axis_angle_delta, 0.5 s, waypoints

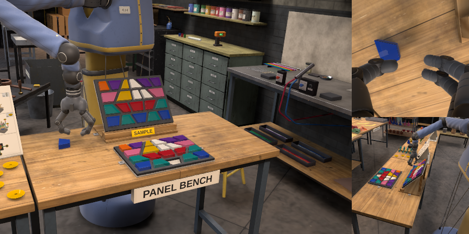R 560 -600 63, 1 1 -100, 63 77 2, 46, tips 0 -35 159, 15 34 160, -15 33 161. Base. Camera 1917 -1291 693, -68 65 -34, 68 74 6

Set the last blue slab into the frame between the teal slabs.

position: -3.4 -4.2 -1.8; rotation: -0.01 0.01 1.00 12.5; gripper: 4.6; thumb: 0.0 0.0 0.0; index: 0.0 0.0 0.0; middle: 0.0 0.0 0.0
base: 0.0 0.0 0.0
